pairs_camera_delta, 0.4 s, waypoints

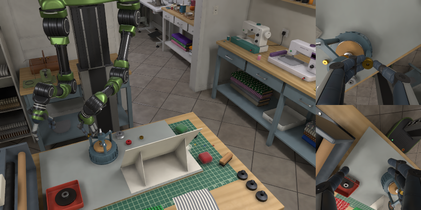R -608 147 1414, 0 83 56, 38 -52 77, 90, tips 0 -54 146, 12 53 146, -12 53 147. L -393 170 1505, 1 84 54, -94 -17 29, 15, tips 0 18 145, 12 -15 146, -12 -15 146. Base. Camera 1971, 0 -83 -55

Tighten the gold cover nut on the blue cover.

R: position x=+0 y=+0 z=+0 grip=+1 thumb thumb_x=+0 thumb_y=+0 thumb_z=+0 index index_x=+0 index_y=+0 index_z=+0 middle middle_x=+0 middle_y=+0 middle_z=+0 | L: position x=+0 y=+0 z=+0 rotation rx=+0.4 ry=-1.8 rz=-0.5 grip=+6 thumb thumb_x=+0 thumb_y=+4 thumb_z=+0 index index_x=+0 index_y=-3 index_z=+0 middle middle_x=+0 middle_y=-3 middle_z=+0 | base forward=+0 left=+0 turn_left=+0.0
